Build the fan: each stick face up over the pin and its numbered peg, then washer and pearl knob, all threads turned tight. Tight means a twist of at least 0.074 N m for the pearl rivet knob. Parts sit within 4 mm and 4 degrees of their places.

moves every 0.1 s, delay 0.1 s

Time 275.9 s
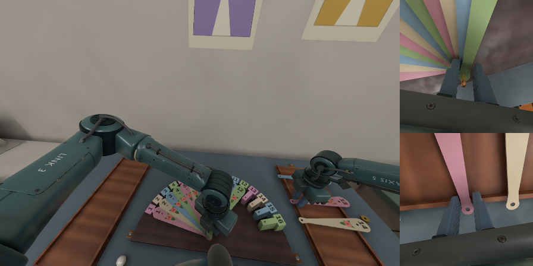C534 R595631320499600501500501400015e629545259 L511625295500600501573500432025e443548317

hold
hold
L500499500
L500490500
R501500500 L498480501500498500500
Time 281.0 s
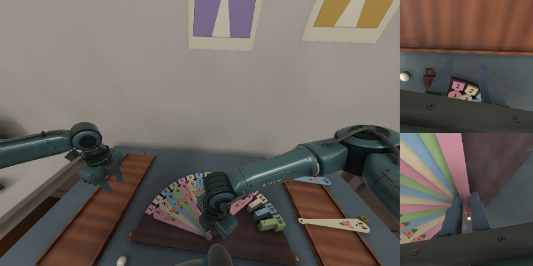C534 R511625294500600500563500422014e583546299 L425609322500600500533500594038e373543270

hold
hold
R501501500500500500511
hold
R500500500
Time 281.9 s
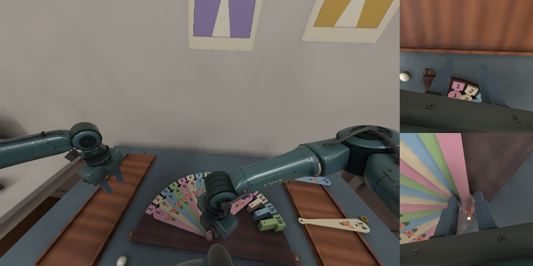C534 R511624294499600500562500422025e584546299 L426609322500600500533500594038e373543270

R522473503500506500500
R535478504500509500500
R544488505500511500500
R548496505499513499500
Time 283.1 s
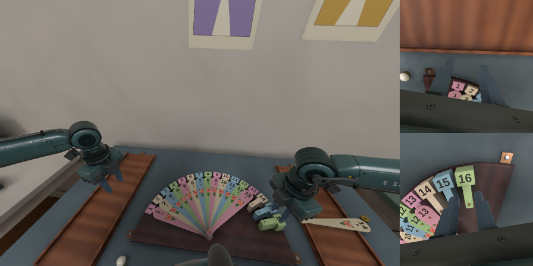C534 R564612299498600500520500402025e627539261 L426608323500600500533500594038e373543270

R548503505500513499500e513502466
R546511505500512500500
R542521505500511500500
R530530503500508499500
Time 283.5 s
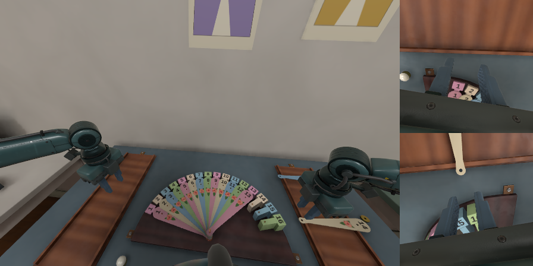C534 R585614302498600501500501400025e633541245 L426608323500600500533500594038e373543270

R515535501
R504533501500501499500
R500524501
R499513500500500500500
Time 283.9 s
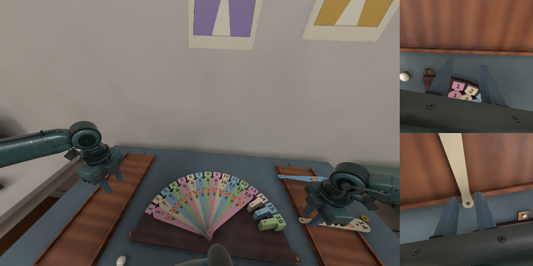C534 R594628303499600500493500400025e634545245 L425608322500600500533500594038e373543270

R500505499
R500501500
L500500500
hold
R500501500500500500475
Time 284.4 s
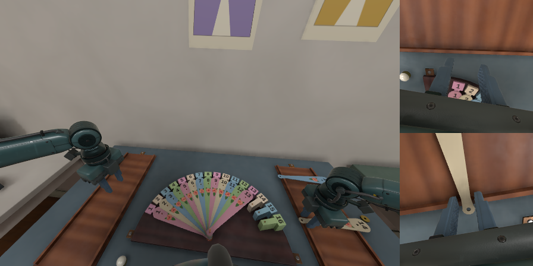C534 R593631303499600500493500400025e633546246 L426608323500600500533500594038e373543270

hold
hold
hold
hold
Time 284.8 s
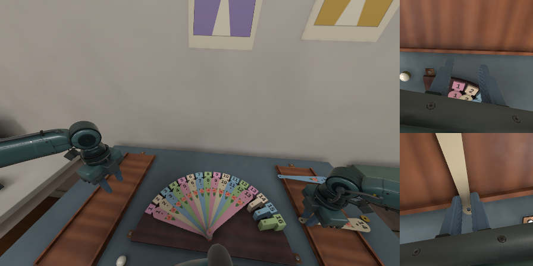C534 R593631303499600500493500400014e633546246 L426608322500600500533500594038e373543270

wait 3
R500496500
R500485500
R495472499500499500500
R486461498501497499500e500488497
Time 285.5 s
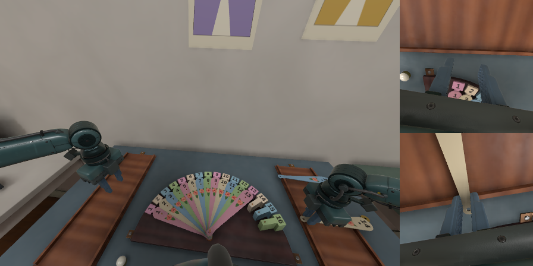C534 R593627303499600500493500400014e634545245 L425608322500600500533500594038e373543270

R474463497501495498500e497487508
R462473497501493498500e493489521
R454484495500491498500
R451493495501490497500
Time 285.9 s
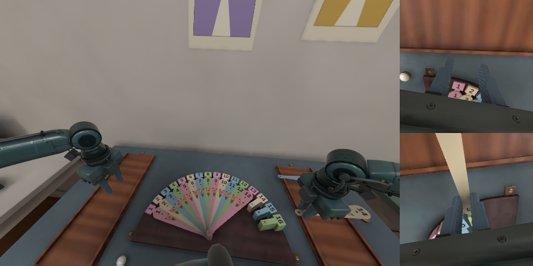C534 R580613301502600502502502400014e633541248 L425608322500600500533500594038e373543270

R450499494501490497500
R449500494501490497500e475493546
R449500495501490497500e468492548 Le500498500
R450499495501490497500
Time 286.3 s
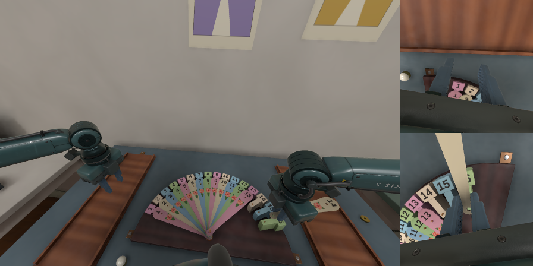C534 R558612298507600504518503402014e624537267 L425608322500600500533500594038e373543270

R449500494501490497500
R449500494500490497500
R449500495500490497500
R450500494500490497500e445499532
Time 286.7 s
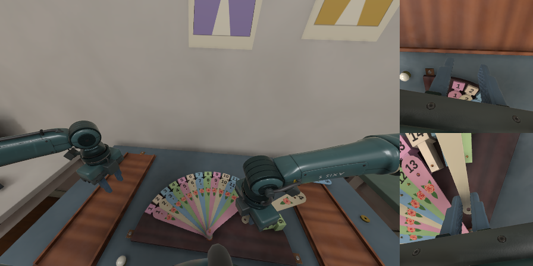C534 R535611296512599506533502406014e604536287 L426608322500600500533500594038e373542270

R452502494500490497500e446500526
R456505495500491498500e450503519
R467508496500493498500
R481510497500496499500
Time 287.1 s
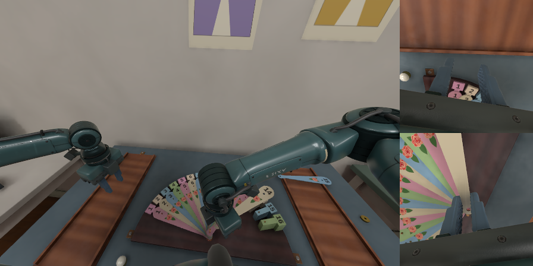C534 R515613293516598508546500411014e580537300 L426608322500600500533500594038e373542270

R492509499
hold
R500501500
hold
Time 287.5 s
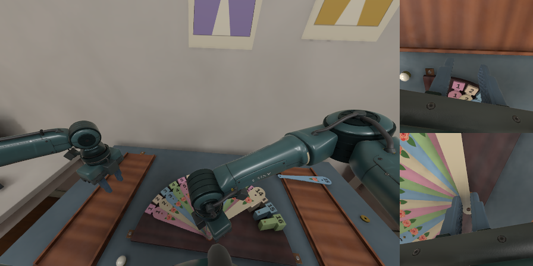C534 R512616293516598508548499412014e574539301 L426608322500600500533500594038e373542270

hold
R500501500
R500502501
R500505501
R500508500
R500509499
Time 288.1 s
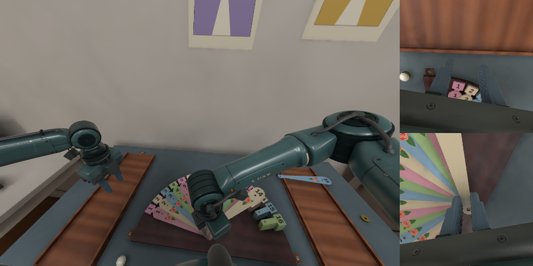C534 R512617293516598508548499412014e574540302 L425608322500600500533500594038e373542270

R500508500
R499505500
hold
hold
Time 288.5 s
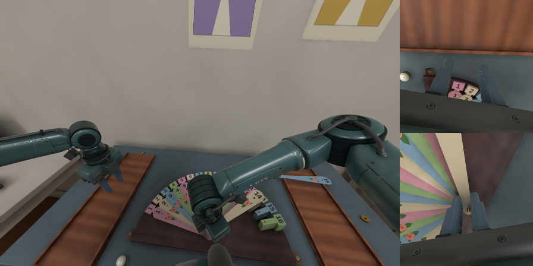C534 R512620293516598508548499412014e573542302 L425608322500600500533500594038e373542270

R500503500498500504500
R500505500495500509500
R500506500495500510500
R500505500496500508500
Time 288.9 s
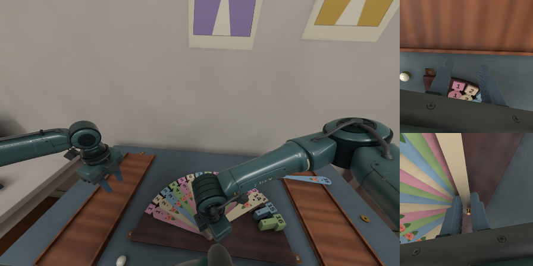C534 R512622293510599505548499412014e578543301 L425608322500600500533500594038e373542270

R500503500497500505500
R500502500498500503500
R500501500499500502500
hold
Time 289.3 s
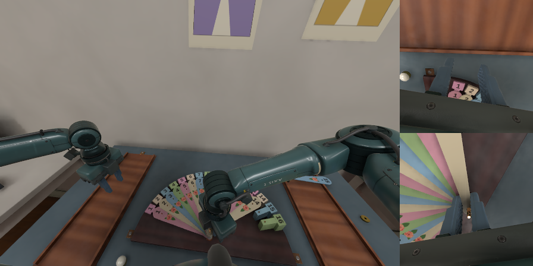C534 R512623293501600500548500412014e583546299 L425608322500600500533500594038e373542270

hold
hold
R500500500500500500511
hold
hold
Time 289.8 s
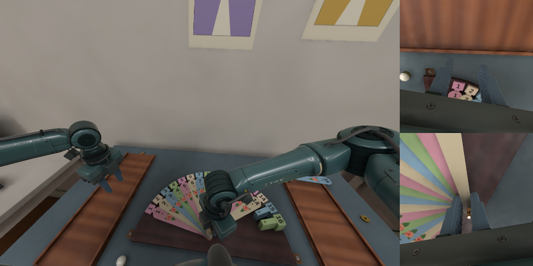C534 R512623293500600500548500412014e584546299 L425608322500600500533500594038e373542270

hold
R500498500
R501489500
R503479502
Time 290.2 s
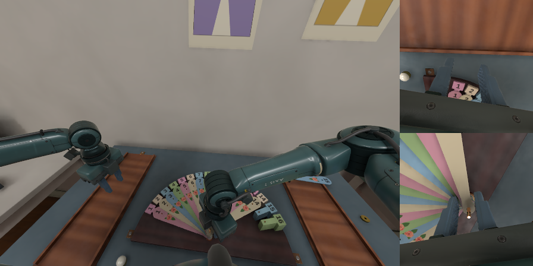C534 R512623293500600500548500412025e584546299 L425608322500600500533500594038e373542270

R516475511500503500500
R530477520500506500500
R539486525500508500500
R543494527500509500500
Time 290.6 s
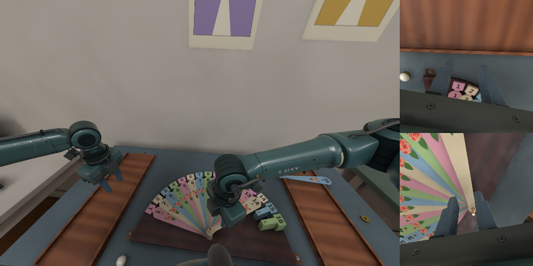C534 R519613298500600500544500410025e592540295 L426608322500600500533500594038e373542270

R545499528500509500500
R545500529500509500500
R544500529500509499500
R544500529500509499500e520497482
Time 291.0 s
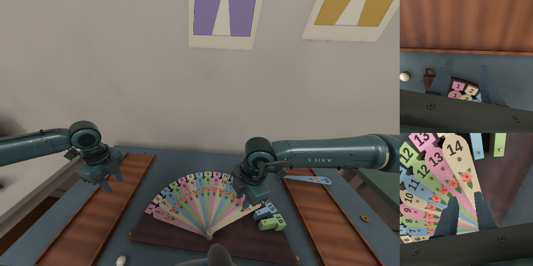C534 R538611310499600500531500405025e608539285 L425608322500600500533500594038e373542270

R544500528500509500500
R544500528500509500500
R544501528500509499500
R544500529500509499500
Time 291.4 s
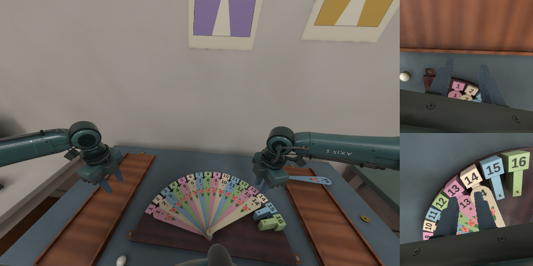C534 R558612323499600500517500401025e616540277 L425608322500600500533500594038e373542270

R544500529500509500500
R544501528501509500500
R543502528501509500500
R543504528500509500500
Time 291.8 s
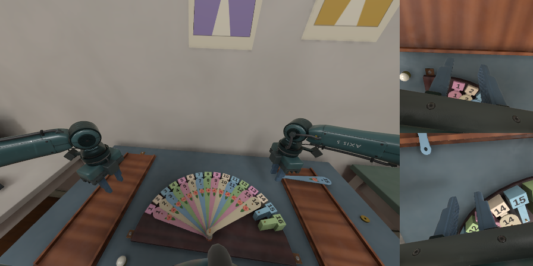C534 R577612336499600500503500400025e619541274 L425608322500600500533500594038e373542270

R540513526500508500500
R535523523501507499500
R522533515501505499500
R510538507e492516508
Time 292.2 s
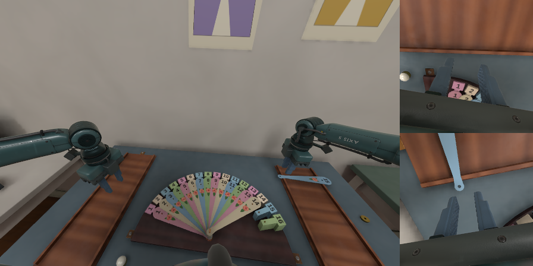C534 R595617348499600501491501400025e617545277 L425608322500600500533500594038e373542270

R502532502e494511505
R500521500
R499510500500500500500
R500503500
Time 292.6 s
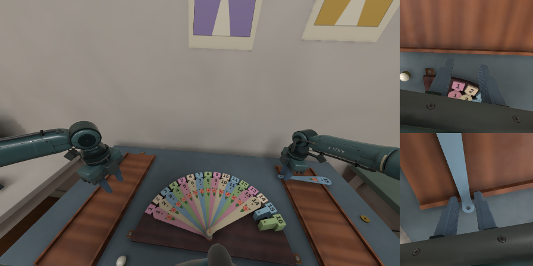C534 R598631350499600501489501401025e614551279 L425608322500600500533500594038e373542270

hold
hold
R500502500500500500475
hold
hold
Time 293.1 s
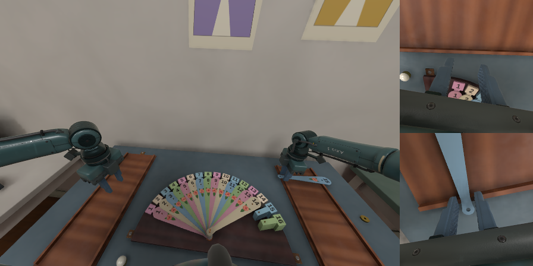C534 R598631350499600501489501401023e614551280 L426608322500600500533500594038e373542270

hold
hold
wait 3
R499496500
R499486500
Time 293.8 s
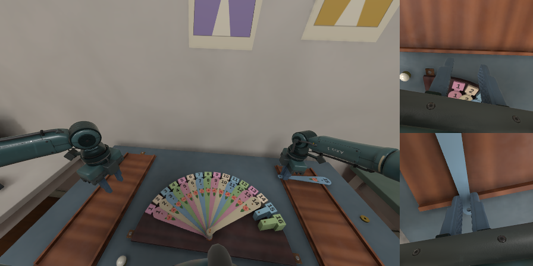C534 R598631350499600501489501401014e614551280 L426608322500600500533500594038e373542270

R496472498
R489461494500499499500
R480463487500497498500
R470472480500495498500
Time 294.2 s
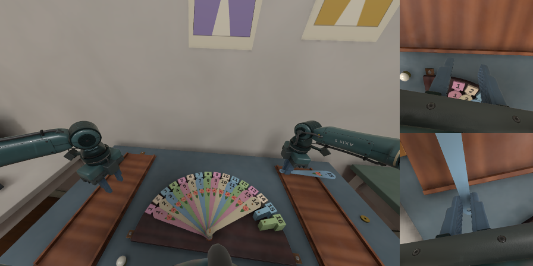C534 R594618348500600501490501401014e616546278 L425608322500600500533500594038e373542270

R463484475500494498500
R460493474500494498500
R459498473501494498500e497492503
R458499473501494498500
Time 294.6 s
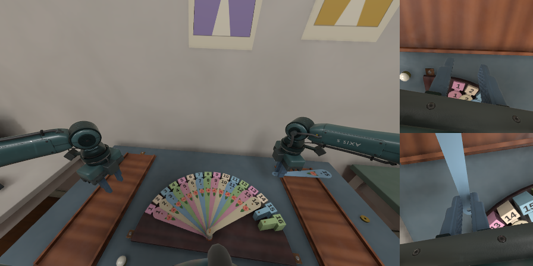C534 R578612336504600502499502400014e618541275 L425608322500600500533500594038e373542270

R458500473500494498500
R459501473500494497500
R458500473500494497500
R458499473500494498500
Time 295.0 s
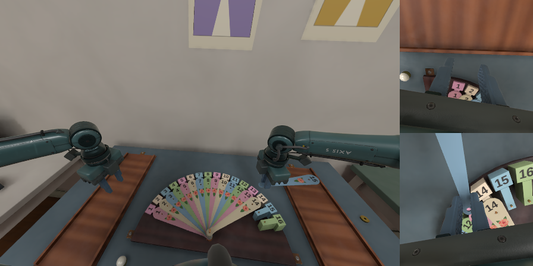C534 R559612324508600503508503400014e615539278 L425608322500600500533500594038e373542270

R458500473500494498500
R458500473500494498500
R458500473499494498500e470496522
R459500472499494497500
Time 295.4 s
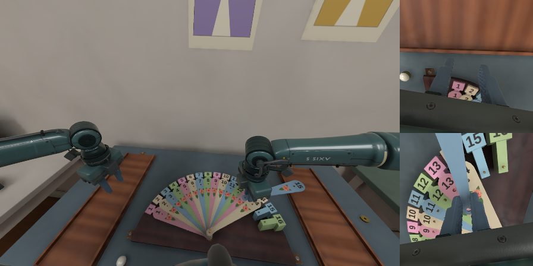C534 R541612312511599504518502402014e606538287 L425608322500600500533500594038e373542270

R458500472500493497500
R458501473500494498500
R460502474499494498500
R464504477499495498500
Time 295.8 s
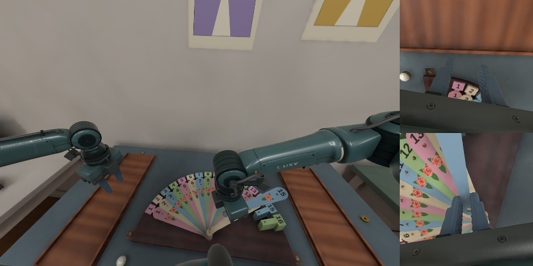C534 R522612299516599505527500404014e589537297 L425608322500600500533500594038e373542270

R473508483500496499500
R485511489
R494509495500499500500
R498504499
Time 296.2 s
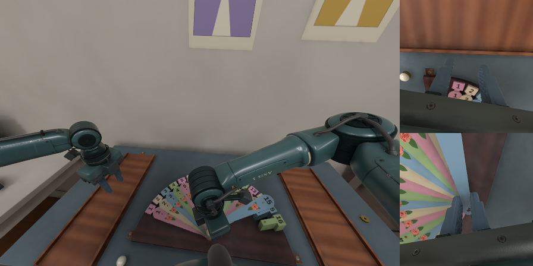C534 R513616292517598505532500405014e575540301 L426608322500600500533500594038e373542270

hold
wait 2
R500501500
R500503500
R500506500
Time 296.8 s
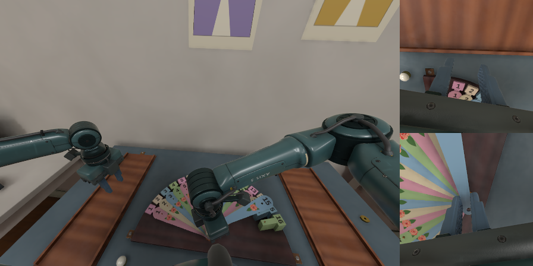C534 R512616292517598505532500405014e574541302 L425608322500600500533500594038e373542270

R500508501
R500508501
R499508500
hold
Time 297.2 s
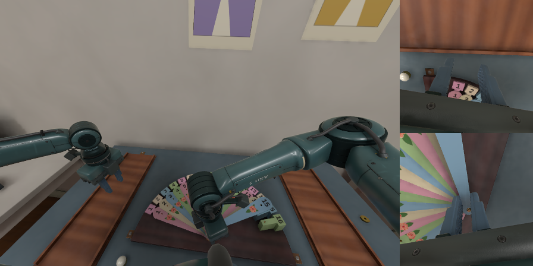C534 R512620293517598505532500405014e574543302 L425608322500600500533500594038e373542270

hold
R499500500
hold
R499501500500500501500
R499502500498500505500
R500504500497500509500
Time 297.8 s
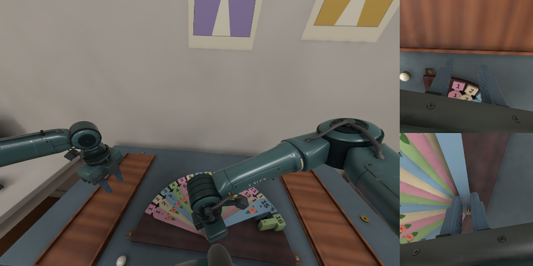C534 R512621292517598505532500405014e574544302 L425608322500600500533500594038e373542270

R500504500497500510500
R500504500497500509500
R500503500498500507500
R500502500499500504500
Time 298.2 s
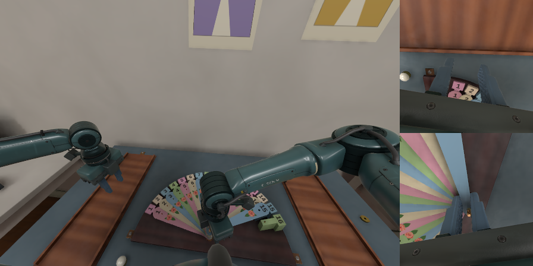C534 R512623292503600501532500405014e583547299 L425608322500600500533500594038e373542270

hold
hold
R500500500499500500511
hold
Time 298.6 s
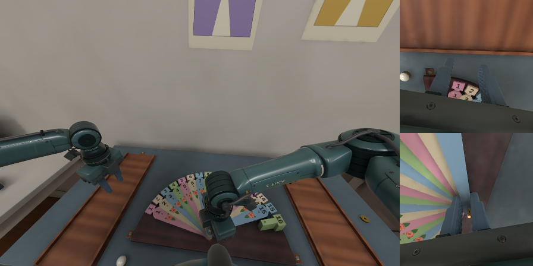C534 R512623292500600500532500405014e585547299 L425608322500600500533500594038e373542270

hold
hold
R500494500
R501484500
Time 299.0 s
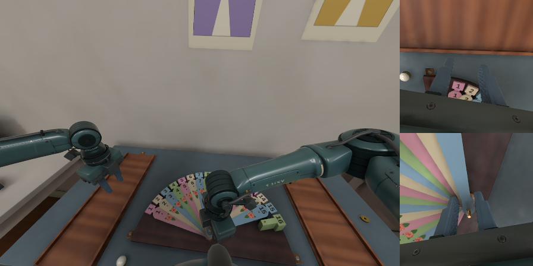C534 R512623292500600499532499405025e585548299 L425608322500600500533500594038e373542270

R511477499500503500500
R529477497500507500500e532482486
R543482497500510500500e543482478
R550490495500512500500
